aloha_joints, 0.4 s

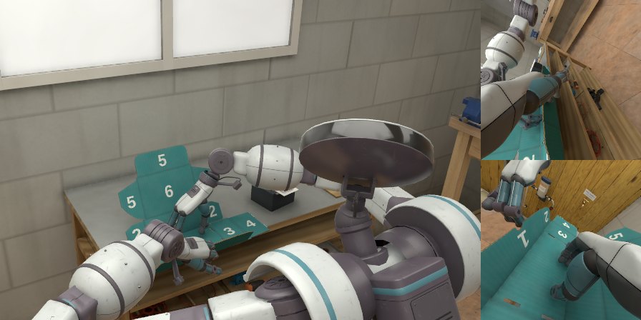R joints 110 30 -77 88 99 -64 -38, 763 43 843, 1 0 -100, -1 100 0, 60, tips 21 18 154, 30 98 155, 6 98 154. L joints 96 68 -71 133 67 -45 -26, 607 145 850, 48 0 -88, -9 99 -5, 0, tips 83 -118 98, 33 -101 130, 6 -106 137. Torso joints 327. Base. Camera -423 693 1784, 73 -51 -45, -55 -83 5
[1.673, 1.185, -1.241, 2.327, 1.176, -0.781, -0.458, 0.00, 0.083, -0.118, 0.098, 0.033, -0.101, 0.130, 0.006, -0.106, 0.137, 1.914, 0.521, -1.349, 1.534, 1.736, -1.124, -0.671, 0.50, 0.021, 0.018, 0.154, 0.030, 0.098, 0.155, 0.006, 0.098, 0.154, 0.327, 0.000, 0.000, 0.000]

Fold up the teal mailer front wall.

[1.735, 1.112, -1.223, 2.193, 1.354, -0.855, -0.540, 0.00, 0.083, -0.118, 0.098, 0.033, -0.101, 0.130, 0.006, -0.105, 0.138, 1.892, 0.526, -1.346, 1.531, 1.742, -1.104, -0.687, 0.48, 0.025, 0.021, 0.154, 0.030, 0.098, 0.154, 0.006, 0.099, 0.154, 0.327, 0.000, 0.000, 0.000]
